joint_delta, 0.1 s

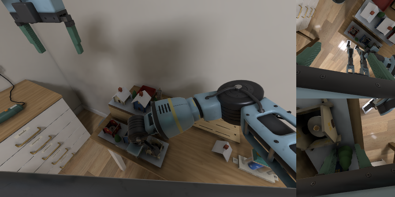R joints 97 1 -115 97 -102 65 32, 338 55 838, 0 2 -100, -93 38 1, 42. L joints -17 145 41 88 135 -87 31, 471 287 1261, 0 0 -100, 0 -100 0, 110. Torso joints 489. Base. Camera 131 4 1413, 69 3 -72, 5 -100 0

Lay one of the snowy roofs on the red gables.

R502501502500502501499500
